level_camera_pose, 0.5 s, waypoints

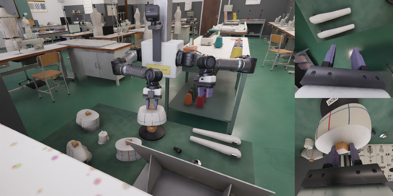R 11 464 786, -8 95 -29, 97 1 -25, 32. L 307 415 825, 0 96 -28, -57 24 79, 43. Base. Camera 647, -1 46 89, 100 3 0
R503616447492595471597501475032 L577604456500596472443524579043 B500500500

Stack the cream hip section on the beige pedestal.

R503619447492595470597500475000
